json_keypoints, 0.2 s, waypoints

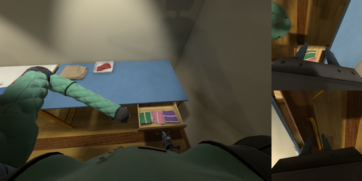R 313 -278 740, 79 0 -62, -62 0 -79, 31. L 437 63 939, 34 0 -94, 94 0 34, 58. Base. Camera 131 -6 1668, 62 -4 -79, -6 -100 0
{"right": {"points": [218.6, -278.6, 814.2, 328.9, -278.2, 760.5, 297.3, -278.4, 720.0]}, "left": {"points": [395.4, 63.1, 1051.8, 473.5, 63.0, 952.6, 399.9, 63.1, 925.6]}, "base": [0.0, 0.0, 0.000]}

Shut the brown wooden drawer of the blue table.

{"right": {"points": [230.9, -279.0, 803.2, 341.1, -278.5, 749.2, 309.3, -278.8, 708.8]}, "left": {"points": [395.1, 63.1, 1051.8, 473.3, 63.0, 952.7, 399.7, 63.0, 925.7]}, "base": [-0.1, 0.0, 0.000]}
